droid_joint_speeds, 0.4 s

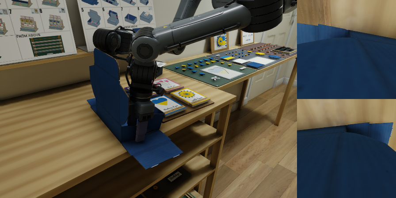R joints 23 -4 0 80 -17 -103 19, 560 -193 69, 1 0 -100, -2 -100 0, 0. L joints 69 -2 -96 43 -65 -15 127, 579 11 19, 12 -2 -99, -10 -99 0, 44. Torso joints 559. Base. Camera 913 476 423, -57 -69 -44, -78 62 3

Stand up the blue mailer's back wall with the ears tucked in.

[0.00, 0.00, 0.00, 0.00, 0.00, 0.00, 0.00, 1.00, 0.00, -0.01, 0.00, -0.01, 0.01, 0.01, -0.02, 0.95, 0.000, 0.000, 0.000, 0.000]
